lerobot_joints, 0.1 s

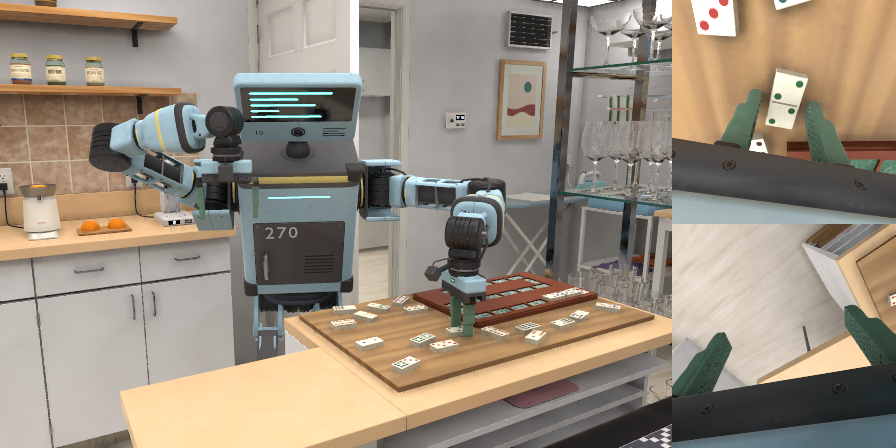R joints 149 42 -92 114 -59 98 -107, 396 -173 263, 0 0 -100, 0 100 0, 110. L joints 117 48 -98 83 92 -84 134, 571 332 29, 0 1 -100, -99 -17 0, 43. Torso joints 415. Base. Camera 1668 -57 470, -98 10 -18, 11 99 -1
{"right_j1.pos": 148.7, "right_j2.pos": 42.4, "right_j3.pos": -91.9, "right_j4.pos": 113.9, "right_j5.pos": -59.4, "right_j6.pos": 98.4, "right_j7.pos": -106.6, "right_grip.pos": 100, "left_j1.pos": 117.4, "left_j2.pos": 48.4, "left_j3.pos": -97.7, "left_j4.pos": 83.4, "left_j5.pos": 91.7, "left_j6.pos": -84.1, "left_j7.pos": 134.5, "left_grip.pos": 39, "t1.pos": 414.8, "forward.pos": 0.0, "left.pos": 0.0, "turn_left.pos": 0.0}

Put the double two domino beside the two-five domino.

{"right_j1.pos": 148.7, "right_j2.pos": 42.4, "right_j3.pos": -91.9, "right_j4.pos": 113.9, "right_j5.pos": -59.4, "right_j6.pos": 98.4, "right_j7.pos": -106.6, "right_grip.pos": 100, "left_j1.pos": 117.4, "left_j2.pos": 48.4, "left_j3.pos": -97.6, "left_j4.pos": 83.4, "left_j5.pos": 91.7, "left_j6.pos": -84.1, "left_j7.pos": 134.5, "left_grip.pos": 13, "t1.pos": 414.8, "forward.pos": -0.1, "left.pos": 0.2, "turn_left.pos": 0.0}
